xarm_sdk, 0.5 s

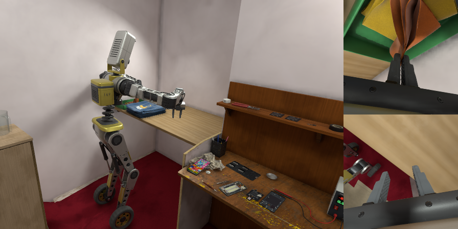R 403 -296 970, 12 17 -98, 83 -55 1, 44. L 537 546 923, 21 51 -83, -62 73 29, 4. Base. Camera -611 -1418 1492, 62 72 -32, 77 -63 6
right.set_servo_cartesian([403.0, -296.0, 969.6, 179.7, -11.9, 56.5])
right.set_gripper_position(343)
left.set_servo_cartesian([536.9, 546.3, 923.0, 160.7, 27.9, -148.8])
left.set_gripper_position(33)
base.move(0.0, 0.0, 0.0)

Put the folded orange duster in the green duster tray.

right.set_servo_cartesian([403.1, -296.1, 969.4, 179.7, -11.9, 56.5])
left.set_servo_cartesian([545.7, 532.2, 907.7, 159.5, 23.2, -155.5])
left.set_gripper_position(26)
